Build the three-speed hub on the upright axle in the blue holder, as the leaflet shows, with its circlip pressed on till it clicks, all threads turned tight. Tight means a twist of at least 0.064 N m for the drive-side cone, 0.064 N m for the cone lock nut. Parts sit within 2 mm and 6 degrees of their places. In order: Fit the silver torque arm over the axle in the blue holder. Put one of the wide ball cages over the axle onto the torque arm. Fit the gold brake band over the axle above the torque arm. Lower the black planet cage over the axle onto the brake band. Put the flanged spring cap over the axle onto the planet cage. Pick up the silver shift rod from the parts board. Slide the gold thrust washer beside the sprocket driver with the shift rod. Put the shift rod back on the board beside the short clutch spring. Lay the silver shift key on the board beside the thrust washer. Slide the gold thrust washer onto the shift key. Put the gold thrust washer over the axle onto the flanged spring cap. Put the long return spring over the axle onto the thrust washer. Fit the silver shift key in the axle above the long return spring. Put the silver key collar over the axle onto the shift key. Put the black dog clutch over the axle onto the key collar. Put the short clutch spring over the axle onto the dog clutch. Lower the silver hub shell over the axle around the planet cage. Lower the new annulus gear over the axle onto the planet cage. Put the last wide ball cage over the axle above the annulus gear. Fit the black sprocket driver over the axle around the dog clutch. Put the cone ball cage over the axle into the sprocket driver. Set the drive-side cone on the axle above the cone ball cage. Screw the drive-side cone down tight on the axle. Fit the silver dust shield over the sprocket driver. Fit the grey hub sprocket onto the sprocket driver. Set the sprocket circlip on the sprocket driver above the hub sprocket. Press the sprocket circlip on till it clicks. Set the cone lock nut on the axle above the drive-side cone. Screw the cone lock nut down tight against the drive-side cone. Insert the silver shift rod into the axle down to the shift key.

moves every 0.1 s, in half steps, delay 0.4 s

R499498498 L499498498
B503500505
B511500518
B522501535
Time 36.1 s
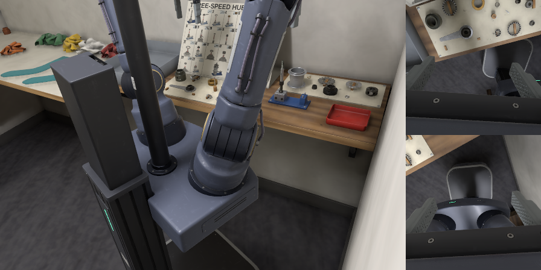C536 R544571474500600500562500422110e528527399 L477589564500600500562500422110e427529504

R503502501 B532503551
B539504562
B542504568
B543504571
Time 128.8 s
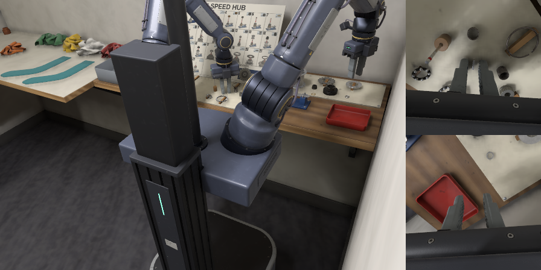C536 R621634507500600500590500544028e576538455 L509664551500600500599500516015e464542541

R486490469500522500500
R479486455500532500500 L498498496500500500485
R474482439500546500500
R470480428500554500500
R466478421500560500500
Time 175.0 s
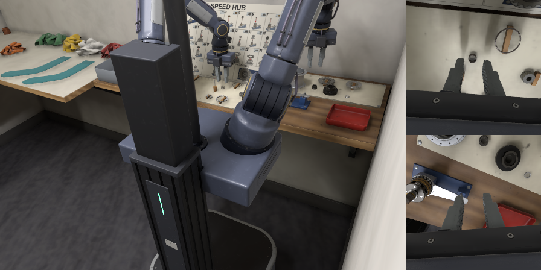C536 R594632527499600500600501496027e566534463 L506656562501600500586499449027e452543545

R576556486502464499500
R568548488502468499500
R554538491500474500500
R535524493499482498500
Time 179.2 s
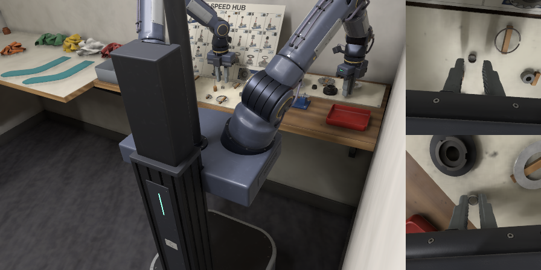C536 R624660522500600500587500549014e588554472 L506656562501600500586500449027e452543545

R412430507
R408430509
R408432509
R406432510
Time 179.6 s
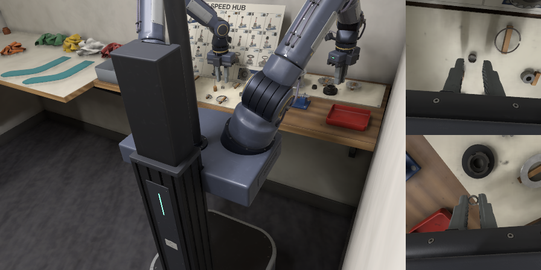C536 R613647523500600501587499549014e581545468 L506656562500600500586500449027e452543545

R403432509
R405436508
R405446508
R406456510
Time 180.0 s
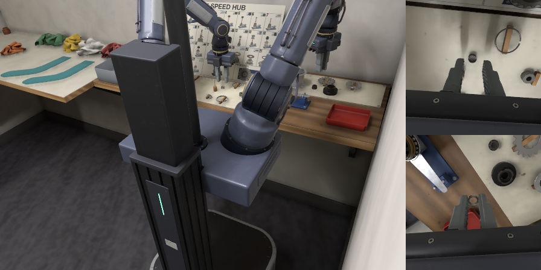C536 R595633525500600500587499548014e571537461 L506656562500600500586500449027e452543545

R414470508
R429482507
R450492503
R467496501
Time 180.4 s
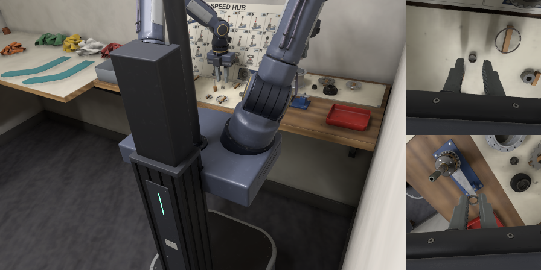C536 R576621527500600500587500548014e564532456 L506656562501600500586500449027e452543545

R482498500
hold
hold
hold
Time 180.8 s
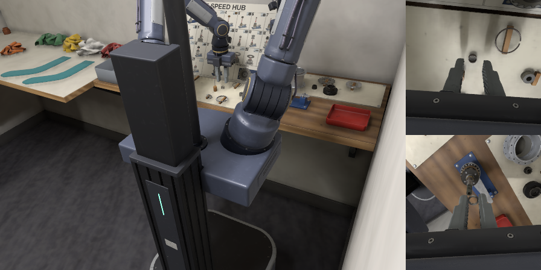C536 R563617529500600500587500548014e561530455 L506656563501600500586499449027e452543545

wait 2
R501500497
hold
R501500497
hold
R499500498
hold
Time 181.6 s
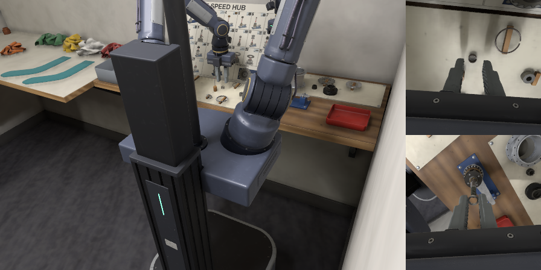C536 R562617529500600500587500549014e560530455 L506656562501600500586499449027e452543545

R499502498
R499506498
R500512496
R500518496
R500524496
R501528497
R499534498
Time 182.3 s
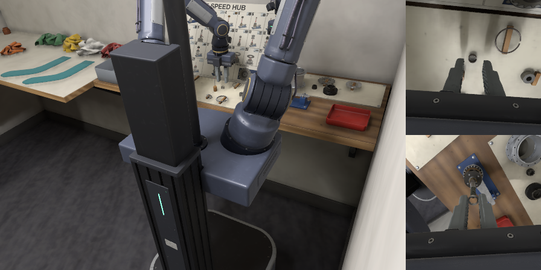C536 R562618529500600500587500549014e560530456 L506656562501600500586499449027e452543545

R499540498
R499542498
R499542498
R499534498
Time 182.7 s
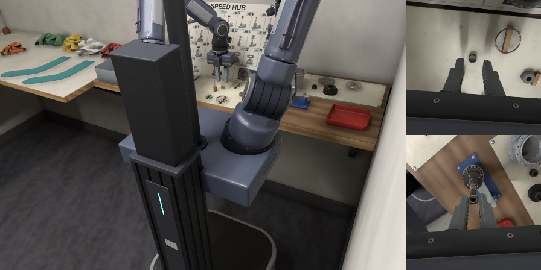C536 R562623528500600500587500549014e561531457 L506656563501600500586499449027e452543545

R500526500
R500514500
R500508500
hold
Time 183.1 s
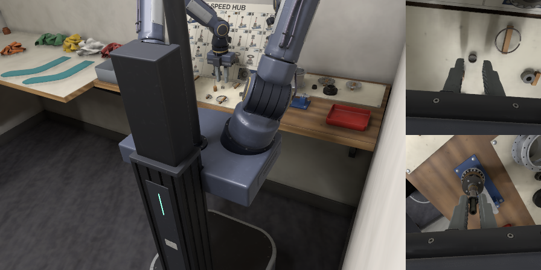C536 R562632528500600500587500549014e562532461 L506656562501600500586499449027e452543545

hold
hold
R498500501500500500510
hold
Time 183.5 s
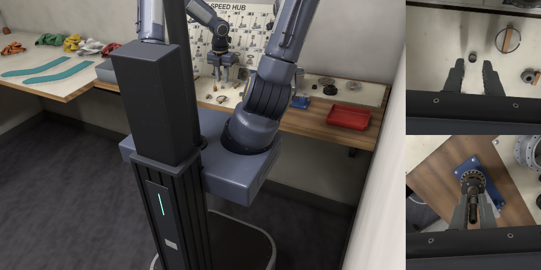C536 R562636528500600500587500548014e562533463 L506656562501600500586499449027e452543545

hold
R498500501502500499500
R499500498
hold
R500492496
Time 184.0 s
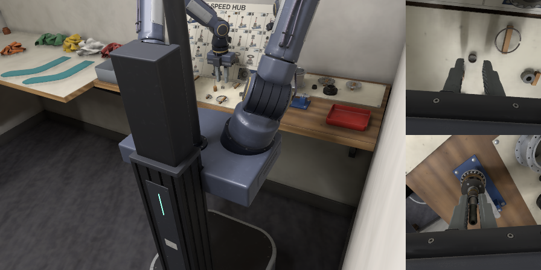C536 R562636528500600500588500548015e562533463 L506656562501600500586500449027e452543545

R499484498
R499468498
R499448498
R502430499
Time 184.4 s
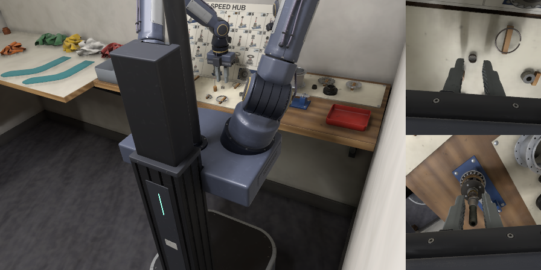C536 R562636528500600500588500548024e562533463 L506656563501600500586499449027e452543545

R505422502500502500500
R518426509500504500508
R534444514500506500500
R553476520500510500500
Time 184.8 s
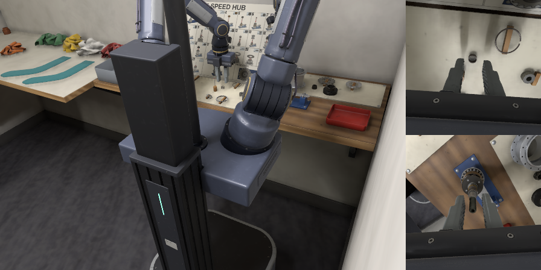C536 R562628528500600500587500548024e562532460 L506656563501600500586499449027e452543545

R570506527500514500500
R583528534500516500500e516520553
R592540539500518500500
R592546539500518500500
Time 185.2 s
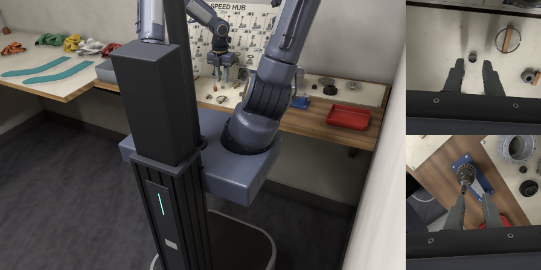C536 R567615531500600501589500546031e561531456 L506656562501600500586499449027e452543545

R585552535500518500500
R574562532502516499500
R557572525502512499500
R539582516502508499500
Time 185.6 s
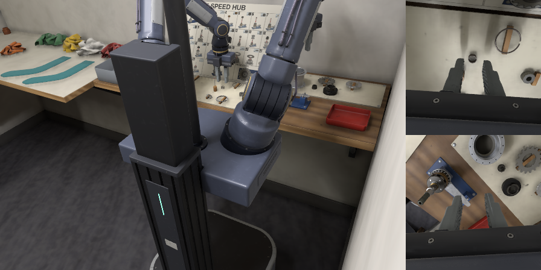C536 R584621538500600500594500535032e564535465 L506656563501600500586499449027e452543545

R522594509
R508590503
R502578499
R499560498
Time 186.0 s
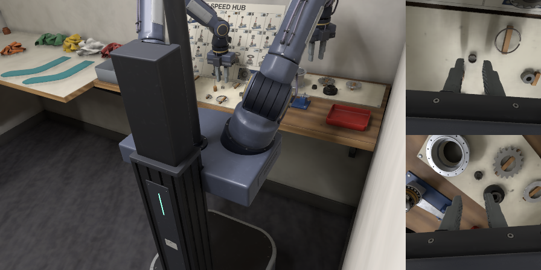C536 R599637545499600500597501525032e572545479 L506656562501600500586500449027e452543545

R499540498
R497522499
R497508499
hold
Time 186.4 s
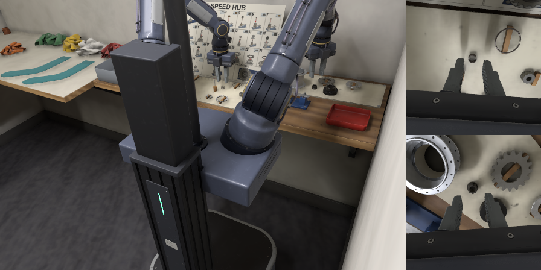C536 R601653545500600500597500524032e576551484 L506656562501600500586499449027e452543545

R499498498
hold
R499502498
R499508498
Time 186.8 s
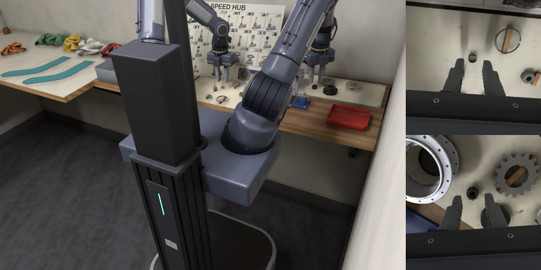C536 R600656545500600500597500524032e576552485 L506656562501600500586499449027e452543545

R498516496
R498524496
R498528496
R499524498499500498500
R499514498
R497508499
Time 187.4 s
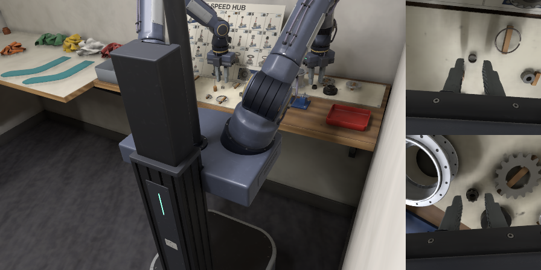C536 R600659545500600501597500524032e576553486 L506656562501600500586499449027e452543545

hold
R499502498
hold
R499498498500500500468
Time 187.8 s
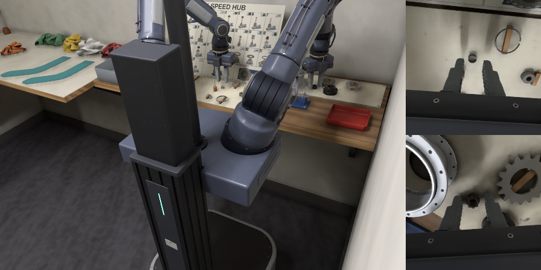C536 R600663545500600500597500524032e577555488 L506656563501600500586499449027e452543545

hold
hold
hold
hold
hold
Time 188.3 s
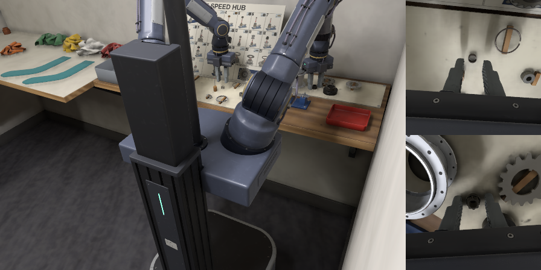C536 R600664545500600500597500524032e577555488 L506656562501600500586499449027e452543545

R499496498
R499490498
R499478498
R499460498
R496440497
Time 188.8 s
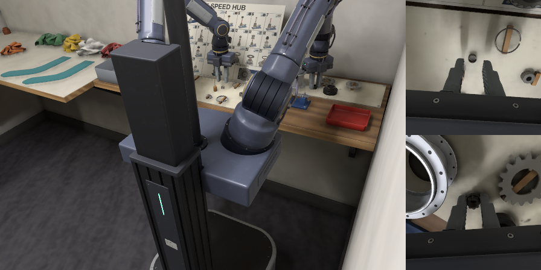C536 R600664545500600500597500524019e577555488 L506656562501600500586500449027e452543545

R492422497
R480414492
R469410487
R452414480
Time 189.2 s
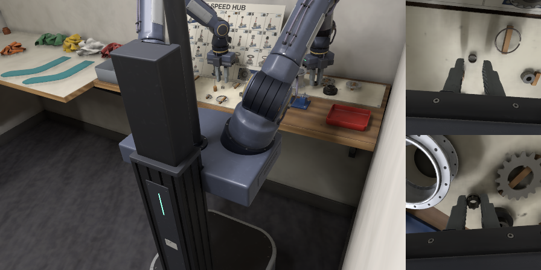C536 R600658545500600500597500524019e576554487 L506656563501600500586500449027e452543545

R437420474
R426426468
R417430466
R415438465
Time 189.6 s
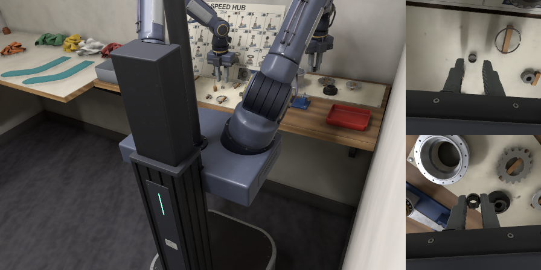C536 R596641543501600500597499524019e572545480 L506656562501600500586500449027e452543545

R411444462
R420458467
R430468473
R447480480
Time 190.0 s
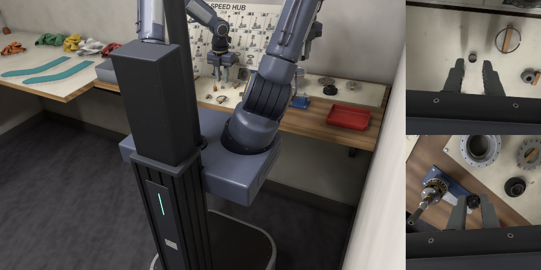C536 R580626537501600500597499524019e565536469 L506656562501600500586500449027e452543545

R462490483
R478496489
hold
hold
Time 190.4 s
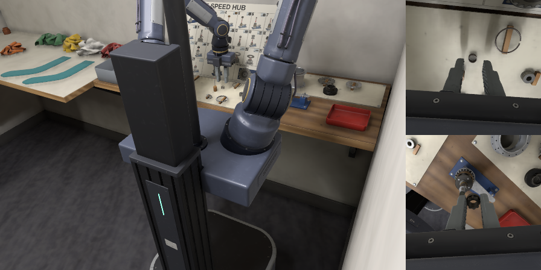C536 R564618531501600500597499524019e559530458 L506656562501600500586499449027e452543545

hold
R501502497
R500508496
R501516493
R501522493
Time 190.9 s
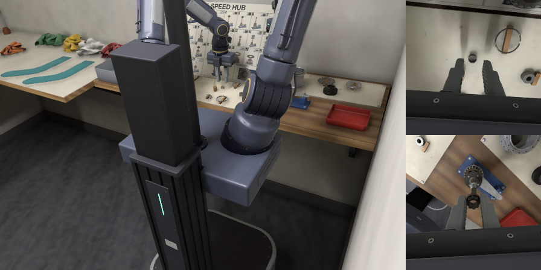C536 R561617529500600500597500524019e558530457 L506656563501600500586499449027e452543545

R501530493
R502536495
R500544496
R499548498
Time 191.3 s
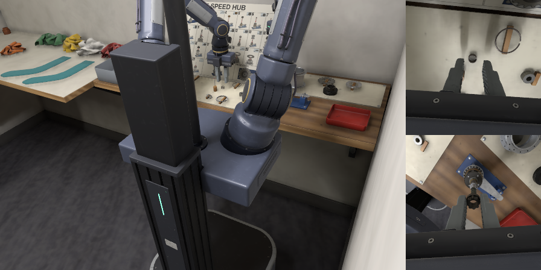C536 R562620529500600500597500524019e559530457 L506656562501600500586499449027e452543545

R499544498
R499532498
R499520498
R499510498
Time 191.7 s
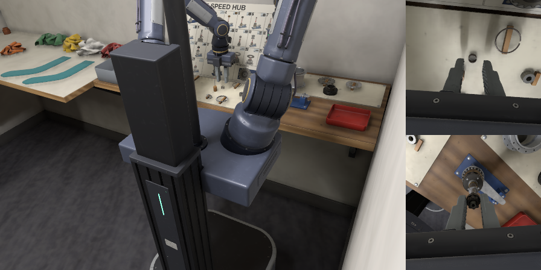C536 R562628528500600500597500524019e559531459 L506656562501600500586499449027e452543545

hold
hold
hold
R499500498501500502510 L499506498
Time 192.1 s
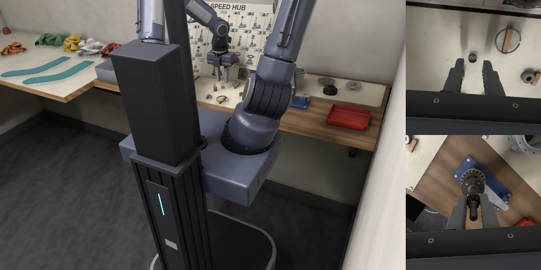C536 R562634528500600500597500524019e560532463 L506656562501600500586499449027e452543545

L499512498
L498522496
R499498498 L496526497501500502500
R499490498 L496526497e511516517
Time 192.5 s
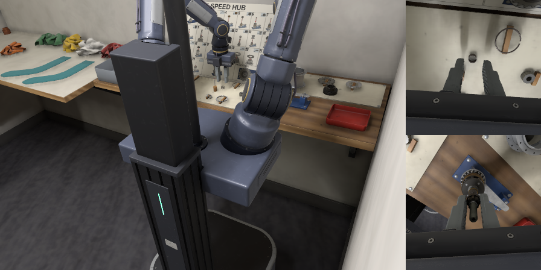C536 R562634528500600500597500524019e560532463 L506656563501600500586499449027e452543545

R499480498 L499520498e507514514
R502464499500502500500 L499512498
R509452495499504498540 L499506498500500500483
R522446491500506500540
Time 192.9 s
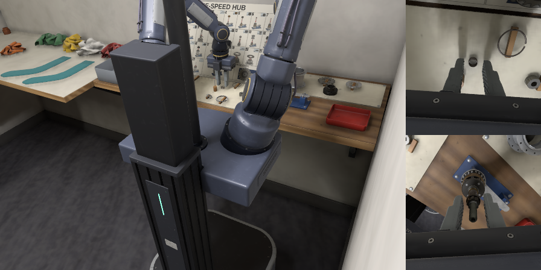C536 R562634528500600500597500524029e560532463 L506661562500600500586500449027e454544546

R537450484500508500540
R558464477500514500530
R573480472500520500500
R587498467500522500500
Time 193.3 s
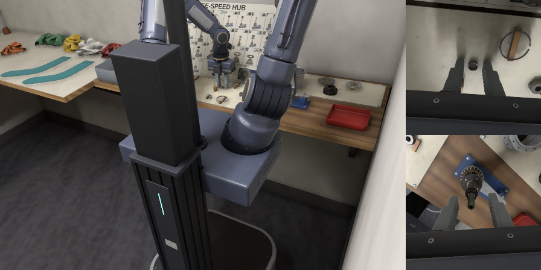C536 R563627528500600500597500523050e560531460 L506664562500600500586500449027e456546548

R590512465500524500500 L499500498500500500496
R595522465499524498500 L499500498500500500504
R593526466499524498500 L499498498
R593530466500524500500 L499494498
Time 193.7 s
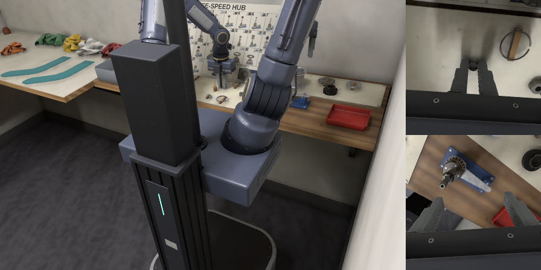C536 R576621523500600500599500512088e561530453 L506664562500600500586500449013e456546548

R592530464500524500500 L499486498
R590530465502522499500 L506472495
R585528468501522497500 L515458490
R573524472499520498500 L527442482
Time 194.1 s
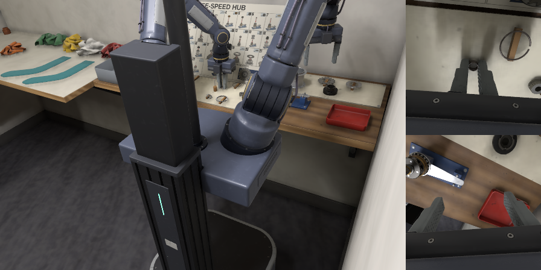C536 R595625517500600500600500495088e565532453 L506664562500600500586500449013e456546548

R560520476499516498500 L540432473
R539514484500510500500 L555428463
R526508489502506499500 L569428456
R511502495 L577430452
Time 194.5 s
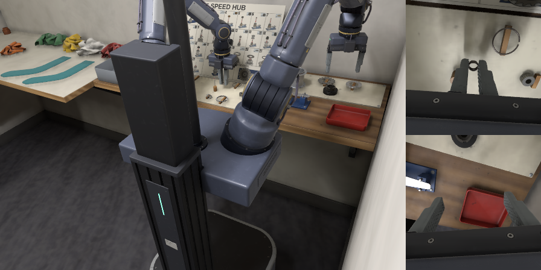C536 R613632510500600500598500479088e570535455 L508657561500600500586500449013e454544546

L580430450
L578432451
L579432448
L581434448
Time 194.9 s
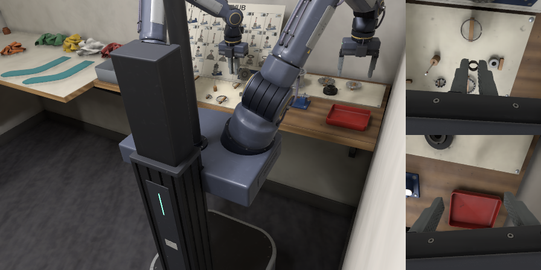C536 R621635507500600500596500473088e574537457 L520643554500600500586500449013e456540540

L581438448
L582446449e559514488
L580456450
L571472455
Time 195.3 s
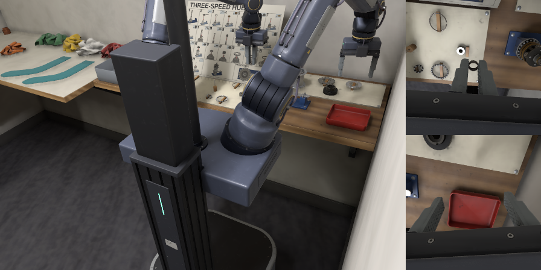C536 R621634507500600500596500473088e574537457 L537629543499600500586500449013e464539536

L557484462
R497498499 L542492472
L525496483
L510498493
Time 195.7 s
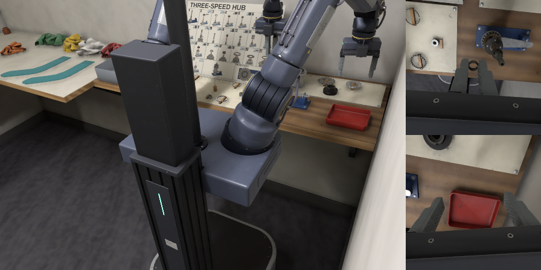C536 R621634507500600500596500473088e574537457 L554619533499600500586501449013e476541533

hold
L497498499
hold
hold
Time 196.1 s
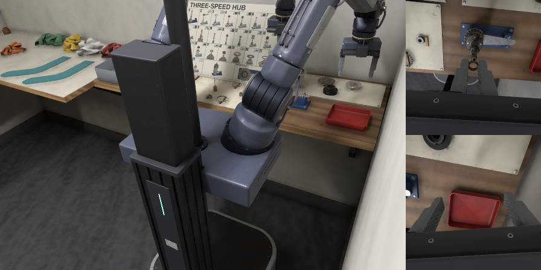C536 R621634507500600500596500473088e574537457 L562617528499600500586501449013e485544530

hold
hold
R496498500 L496498500
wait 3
L496502500
L496506500
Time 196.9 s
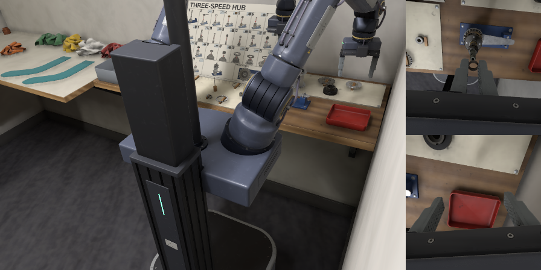C536 R621635507500600500596500473088e574537457 L562617528499600500586500449013e485544530

L497514499
L496520497
L497526499
L497530499
L497534499
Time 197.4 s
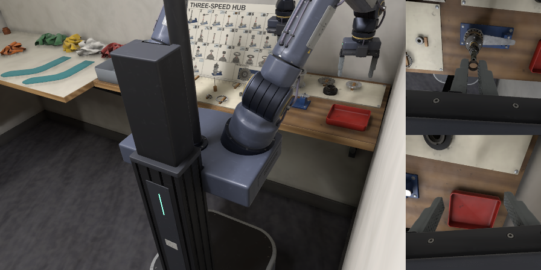C536 R621634507500600500596500473088e574537457 L562618529500600500586500449013e485544530

L497536499
L497530499
L496524500
L497516499501500497500
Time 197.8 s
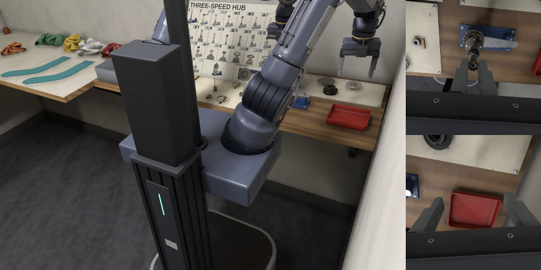C536 R621634507500600500596500473088e574537457 L562624528499600500586500449013e486545530

L497508499
hold
hold
L497500499500500500510
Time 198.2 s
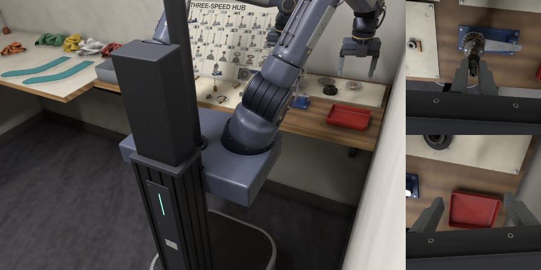C536 R621634507500600500596500473088e574537457 L562630528500600500586500449013e487546531

hold
hold
hold
hold
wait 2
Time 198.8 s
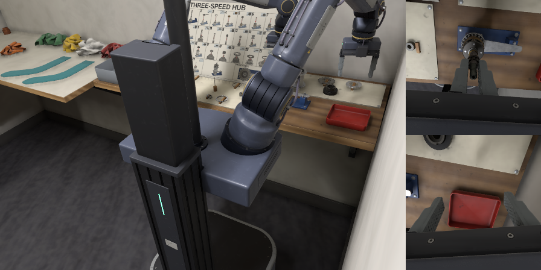C536 R621634507500600500596500473088e574537457 L562631528500600500586500449013e487546531

hold
L497496499
L497488499
R496498502 L496476500
R490498507 L494462501
R484500517 L489452505500500500527
R472504530 L478450514
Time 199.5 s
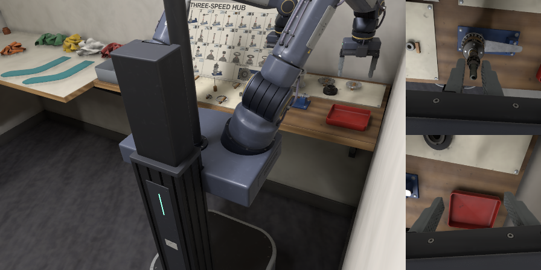C536 R621634507500600500596500473088e574537457 L562631528500600500586500449023e487546531

R463506546 L462454522
R449510562 L443474534
R441512573 L428494543e439484522
R434514581 L416512552
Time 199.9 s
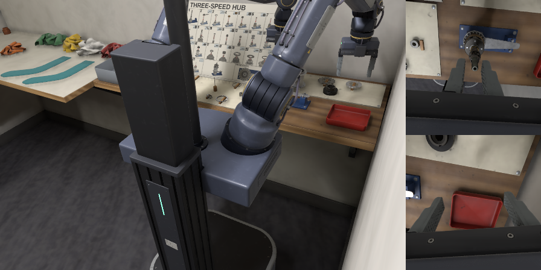C536 R620635509500600501596500473088e574537458 L561624529500600500586500449023e485544530

R433514584e480514562 L409522555
R433514584 L407526556
R433512584 L407528556
R434512581 L407528556
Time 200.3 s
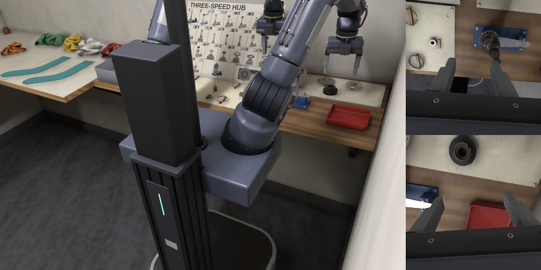C536 R611637521500600500596500473088e572538465 L551619535500600500586500449050e475540532

R436514577 L407528556
R446512566 L408526558
R457508553 L408526558
R470506538 L406528557
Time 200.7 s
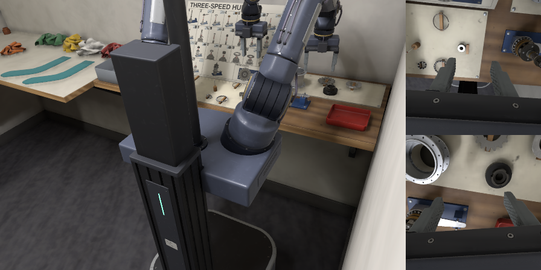C536 R597640538500600500596500473088e568541477 L533624547501600500586500449050e460537535

R479504524 L407528556
L409528555
R496498502 L407528556
R499498498 L407528556
